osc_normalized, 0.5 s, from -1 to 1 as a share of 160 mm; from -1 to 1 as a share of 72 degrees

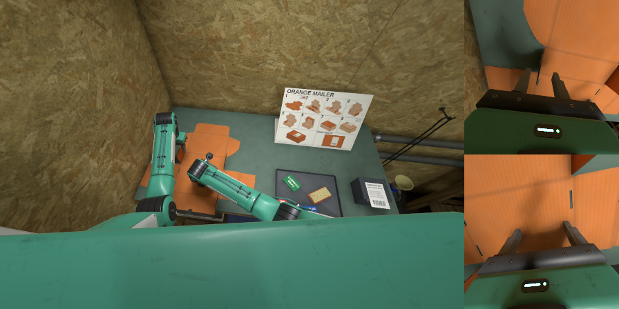R 494 101 16, 19 -4 -98, -19 -98 0, 89. L 649 238 89, 0 0 -100, -18 -98 0, 45. Base. Head -3 58. Camera 124 -4 851, 53 -3 -85, -5 -100 0

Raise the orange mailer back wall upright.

[0.037, -0.009, -0.002, 0.000, 0.000, 0.000, -0.63, 0.081, 0.005, -0.215, 0.000, 0.000, -0.016, 0.52, -0.002, 0.000, 0.000, 0.000, 0.000]
